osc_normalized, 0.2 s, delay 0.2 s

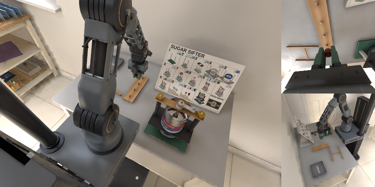R 435 41 160, 1 0 -100, 0 -100 0, 19. Base. Camera -100 -217 741, 57 25 -78, 45 -89 5

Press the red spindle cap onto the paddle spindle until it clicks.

[-0.131, -0.238, 0.161, 0.001, 0.005, -0.007, 1.00, 0.000, 0.000, 0.000]
